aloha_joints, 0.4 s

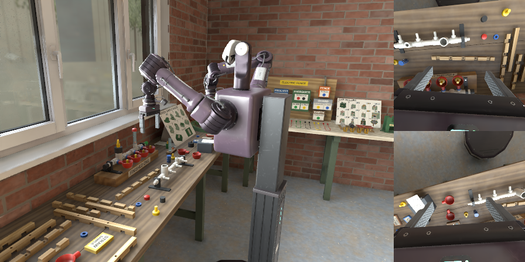R joints 2 134 9 123 -70 41 134, 372 -355 343, 0 1 -100, 0 100 1, 110. L joints 129 15 -118 88 -75 38 158, 511 60 324, 0 1 -100, 0 100 1, 110. Torso joints 741. Base. Camera -357 1143 692, 46 -85 -27, -87 -49 2
[2.246, 0.257, -2.060, 1.527, -1.312, 0.660, 2.765, 1.00, 0.027, 2.337, 0.159, 2.146, -1.219, 0.716, 2.333, 1.00, 0.741, 0.000, 0.000, 0.000]

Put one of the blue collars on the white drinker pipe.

[2.246, 0.250, -2.058, 1.523, -1.313, 0.661, 2.768, 1.00, 0.031, 2.335, 0.150, 2.143, -1.220, 0.714, 2.324, 1.00, 0.741, -0.013, 0.106, 0.066]
